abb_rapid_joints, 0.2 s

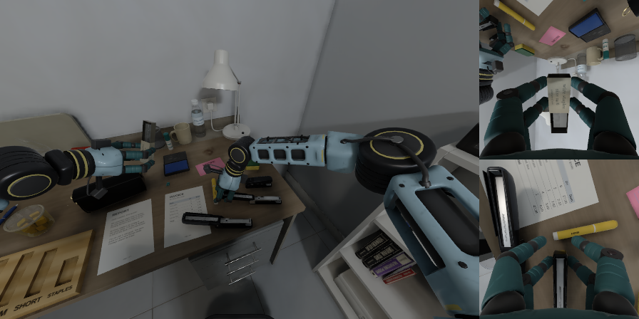R joints 98 10 -113 79 113 -53 59, 493 66 49, 0 34 -94, 100 1 0, 35, tips 18 -26 131, 19 26 131, -19 19 133, -19 -16 132. L joints 102 99 -95 136 77 -37 -72, 491 272 243, 79 -37 -49, 43 90 1, 29, tips 19 22 130, 19 -23 130, -19 -22 131, -19 23 131. Torso joints 586. Base. Head 0 42. Camera 137 2 543, 74 0 -67, 0 -100 0
T_ROB_R: MoveAbsJ [97.8,10.5,-112.6,78.9,112.6,-53.2,59.5], vmax, fine, tool0;
T_ROB_R: g_MoveTo 35.5;
T_ROB_R: Set_thumb [18.5,-25.9,131.0];
T_ROB_R: Set_index [18.6,25.8,131.1];
T_ROB_R: Set_middle [-18.6,18.8,132.7];
T_ROB_R: Set_ring [-18.6,-15.8,132.0];
T_ROB_L: MoveAbsJ [102.3,99.2,-95.4,135.6,76.7,-36.9,-71.7], vmax, fine, tool0;
T_ROB_L: g_MoveTo 28.6;
T_ROB_L: Set_thumb [18.6,22.1,130.4];
T_ROB_L: Set_index [18.6,-22.7,130.5];
T_ROB_L: Set_middle [-18.6,-22.3,130.8];
T_ROB_L: Set_ring [-18.6,22.7,130.5];
Set_torso [585.9];
Set_base [0.0,0.0,0.0];
Set_head [0.1,41.9];

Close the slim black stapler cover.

T_ROB_R: MoveAbsJ [97.8,11.3,-112.1,79.6,112.9,-52.8,59.1], vmax, fine, tool0;
T_ROB_R: g_MoveTo 35.3;
T_ROB_R: Set_thumb [18.5,-25.6,130.9];
T_ROB_R: Set_index [18.6,25.9,131.0];
T_ROB_R: Set_middle [-18.6,12.5,131.1];
T_ROB_R: Set_ring [-18.6,-7.6,129.2];
T_ROB_L: g_MoveTo 14.0;
T_ROB_L: Set_thumb [18.6,16.2,128.8];
T_ROB_L: Set_index [17.6,-13.7,127.7];
T_ROB_L: Set_middle [-19.6,-14.2,128.7];
T_ROB_L: Set_ring [-19.6,14.6,128.4];
Set_head [0.1,42.0];
